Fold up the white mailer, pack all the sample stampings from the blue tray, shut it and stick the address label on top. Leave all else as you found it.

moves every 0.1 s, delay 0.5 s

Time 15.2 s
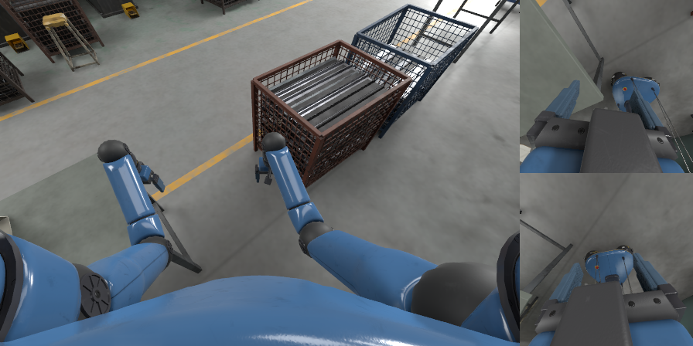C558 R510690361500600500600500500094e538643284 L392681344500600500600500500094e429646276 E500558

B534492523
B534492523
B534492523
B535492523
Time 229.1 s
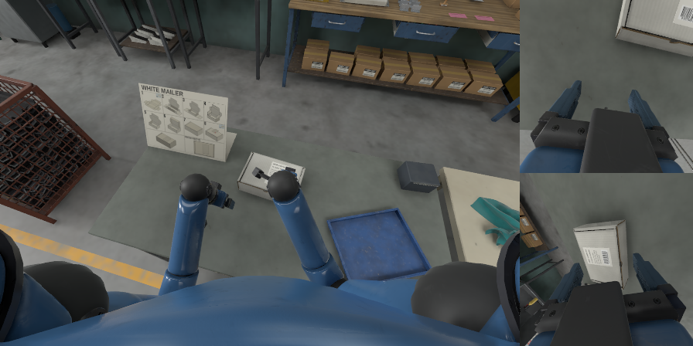C558 R522662337515588545471547417094e549653253 L462678330509596526594500467088e445653243 E500558

B513559490
B514561489
B514561489
R499500500 B513559490
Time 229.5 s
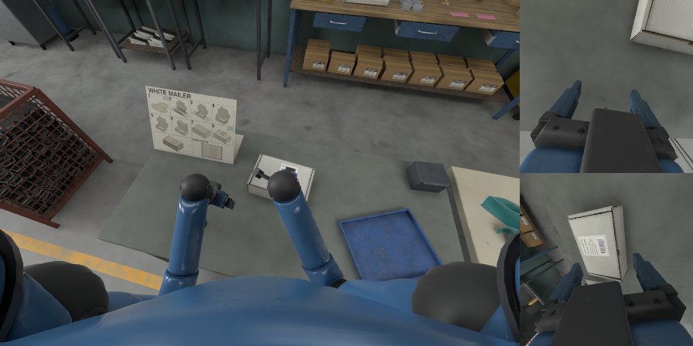C558 R522663337515588545471547417094e551653252 L463678330509596526595500467088e447653242 E500558

B513556491
B511550492
B509542493
B507533494
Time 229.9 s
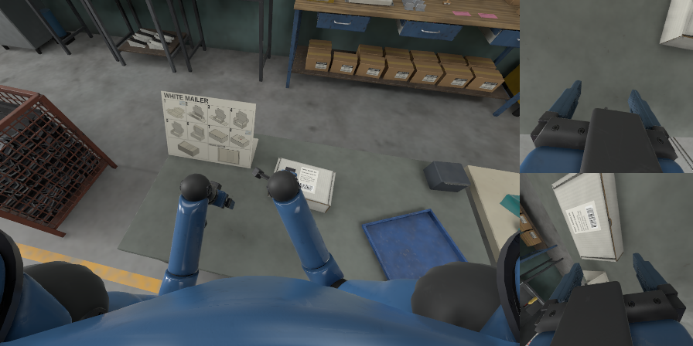C558 R522662337515588545471547417094e552653253 L463678330509596526594500467088e448653242 E500558

B505524496
B503513498
hold
hold
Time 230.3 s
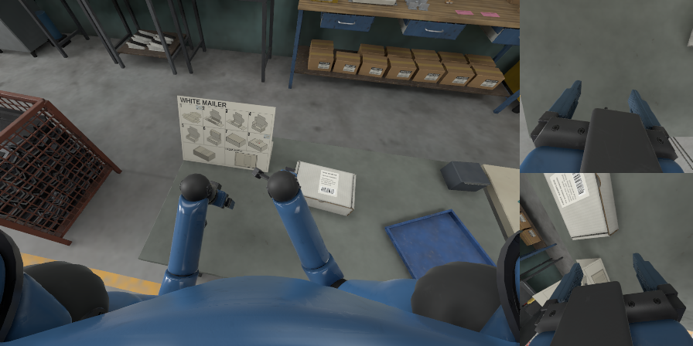C558 R523662336516588545471547417094e550653253 L463678330509596526594500467088e446653242 E500558

hold
hold
hold
hold
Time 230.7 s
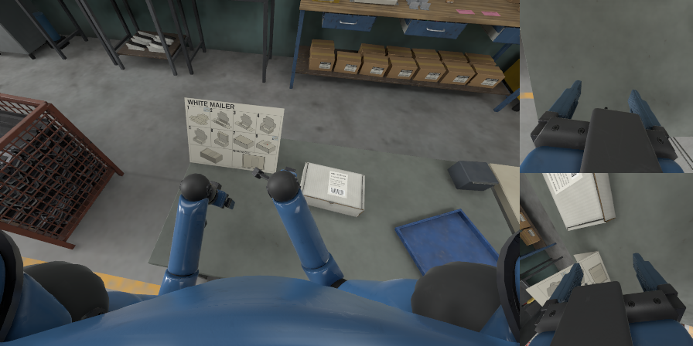C558 R523662336516588545471547417094e551653253 L463678330509596526594500467088e446653242 E500558

R500501505499493496500 L488499516504506504496
R502502510499486492496 L477498533509512509492
R503502513498483491500 L471498542511515511500
R503502514498481489493 L468497545513517513496
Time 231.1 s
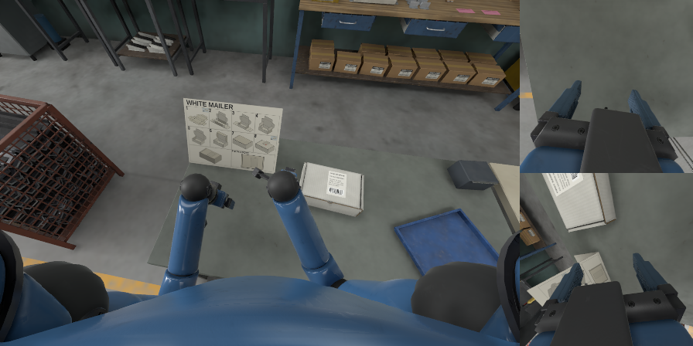C558 R522662337515588545471547417094e549653253 L463678330509596526594500467088e444653243 E500558

R502503515498480487500 L467497546514518513500
R502503516498479485490 L467496547513518513496
R502502517497477482500 L467496547513517513500
R504502519497476480497 L467496547514518514496
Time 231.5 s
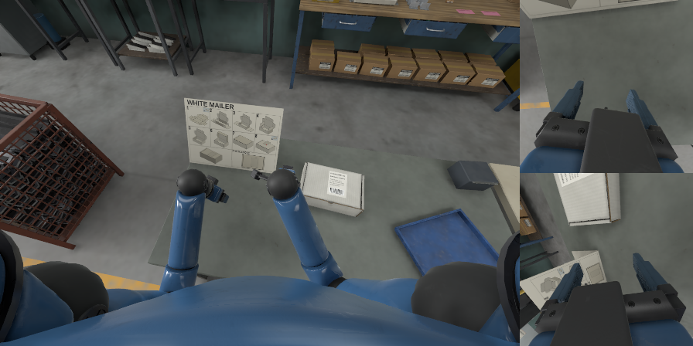C558 R523663340516588546486548413094e549653254 L456677339504594533589511457080e446653246 E500558

R504503521496476478500 L468496547514518514500
R505503521496477476497 L469495547514517513497
R504502520496477475500 L468495547514517513500
R504502520495477475496 L468496546514518513500
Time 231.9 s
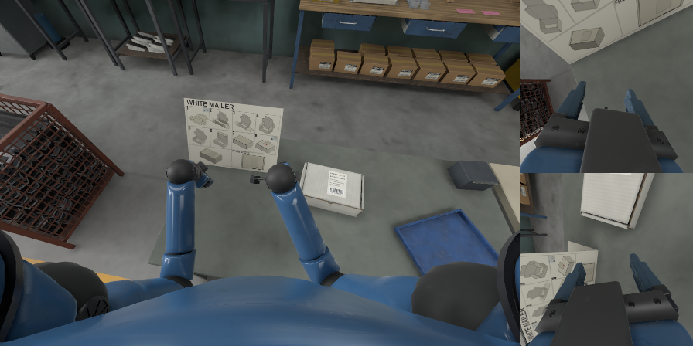C558 R524664346520586548524543413084e547653257 L442676360499586550571537439073e446653254 E500558

R504502520495478475500 L469495546514518513500
R504502520495479474497 L469495546513518513500
R504502520495479474500 L471495543513517512500
R504501521495479474497 L473496539512515511500
